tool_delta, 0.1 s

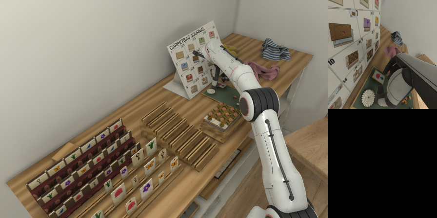R 282 794 1134, 0 100 -1, 69 0 72, 27, tips 23 33 154, 23 100 156, 9 62 106, -14 57 94, -31 55 84. Base. Camera 1634, -2 65 76, 100 3 0

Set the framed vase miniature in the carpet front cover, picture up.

R500503502500500500499t500501500i501500500m500500500r500500500l501500500 B500500500
